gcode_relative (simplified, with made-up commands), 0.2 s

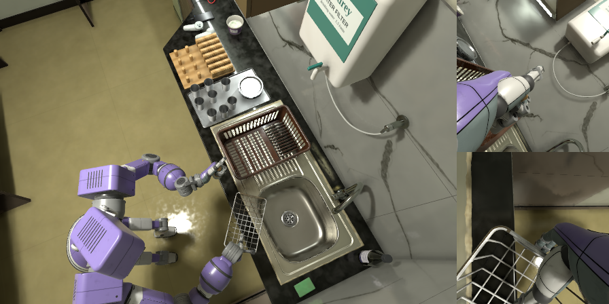R 569 -75 869, 25 62 -75, -21 -72 -66, 82, tips 15 -2 125, 21 95 126, 4 95 125, -12 96 121. L 555 211 1120, 94 -35 5, -35 -94 -5, 0, tips 67 -94 80, 22 -39 60, 5 -38 52, -12 -36 49. Base. Camera 537 -127 2293, 1 35 -94, 100 -9 -2

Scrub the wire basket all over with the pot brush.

T1 G91 G1 X2.1 Y5.0 Z-6.2 A0.0 B0.0 C0.0 S81.4
